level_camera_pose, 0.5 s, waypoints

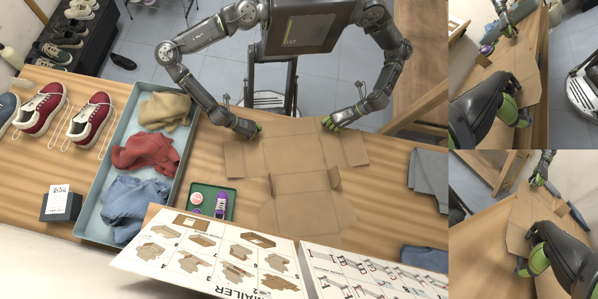R 96 1071 474, 11 99 -2, 99 -11 -8, 27, tips 16 18 107, 16 76 107, 6 44 74, -10 41 66, -21 39 60. L 476 1065 511, -9 100 -2, 96 10 27, 27, tips 16 -18 106, 16 -77 107, 6 -43 75, -10 -40 66, -22 -39 60. Base. Camera 1078, -1 94 34, 100 1 0
R524768369511599498599489492027t500500500i500500500m500500500r500500500l500500500 L619766378491600498596510527027t500500500i500500500m500500500r500500500l500500500 B500500500

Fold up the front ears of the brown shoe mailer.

R525765369511599498599489492027 L618764377491600498596510527027l500501500
